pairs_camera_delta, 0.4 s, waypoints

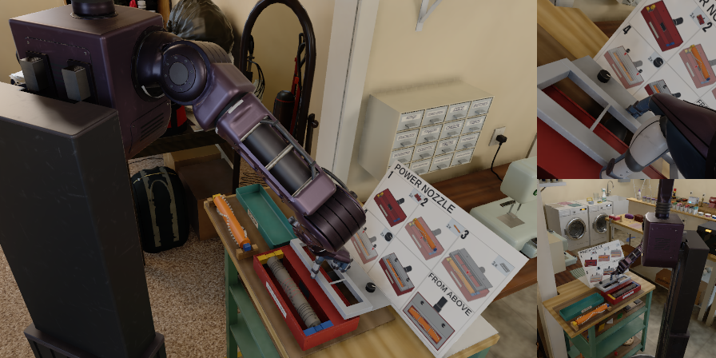R 153 234 1064, -12 84 53, 90 -14 42, 78, tips 13 -5 104, 20 87 105, 6 85 106, -9 35 47, -18 35 43. Base. Camera 854, 4 -83 -56

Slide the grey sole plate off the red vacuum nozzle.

position x=-3 y=-15 z=-12 rotation rx=-0.2 ry=+0.2 rz=-0.3 grip=+2 thumb thumb_x=+0 thumb_y=-1 thumb_z=+0 index index_x=+0 index_y=+1 index_z=+0 middle middle_x=+0 middle_y=+3 middle_z=+0 ring ring_x=+0 ring_y=+0 ring_z=+0 little little_x=+0 little_y=+0 little_z=+0 | base forward=+0 left=+0 turn_left=+0.0
